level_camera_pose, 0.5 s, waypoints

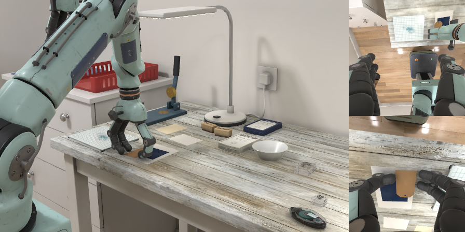R -139 533 1382, 0 100 0, -74 0 67, 50, tips 0 -37 161, 15 36 162, -15 35 162. L -330 226 1494, 0 100 0, 71 0 -71, 152, tips 0 92 177, 15 -91 178, -15 -91 178. Camera 538, -1 29 96, 100 3 0
R465633595500600500426500567050t500500500i500500500m500500500 L417557623500600500571500429152t500500500i500500500m500500500

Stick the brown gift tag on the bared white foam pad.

R465633595500600500426500567060t500496502i500505505m500506505
